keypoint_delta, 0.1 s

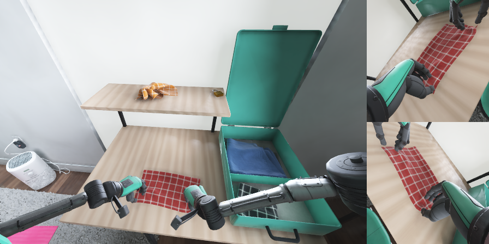R 28 638 238, 0 100 0, -35 0 94, 27, tips 15 26 124, 21 68 126, 4 68 125, -13 69 122, -28 71 109. L -199 638 273, 1 100 -1, -57 0 -82, 23, tips 15 -28 125, 21 -66 125, 4 -66 125, -13 -67 122, -28 -69 110. Base. Head 6 37. Camera 676, 0 63 78, 100 0 0

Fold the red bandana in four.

R500499500504500495498500503t500500500i500500500m500500500r500500500l500500500 L500499499496500497503500503t500501500i500499500m500499500r500499500l500499500 B500500500 E500501
